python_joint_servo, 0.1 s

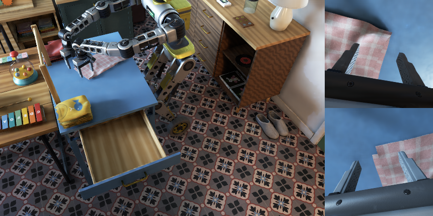R joints 84 1 -100 25 -80 79 92, 611 -94 815, 0 7 -100, -93 -37 -2, 71. L joints 79 0 -85 44 79 -85 -24, 563 16 815, 0 0 -100, 93 37 0, 71. Torso joints 354. Base. Camera 680 1362 1949, -28 -59 -76, -90 43 0
right.servo_j([1.458, 0.018, -1.744, 0.444, -1.394, 1.370, 1.599])
right.gripper.move(0.071)
left.servo_j([1.374, -0.005, -1.487, 0.759, 1.376, -1.482, -0.423])
left.gripper.move(0.071)
torso.move(0.354)
base.move(0.000, 0.000, 0.000)

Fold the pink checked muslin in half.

right.servo_j([1.457, 0.016, -1.749, 0.455, -1.398, 1.372, 1.613])
right.gripper.move(0.065)
left.servo_j([1.370, 0.004, -1.487, 0.768, 1.374, -1.480, -0.413])
left.gripper.move(0.067)
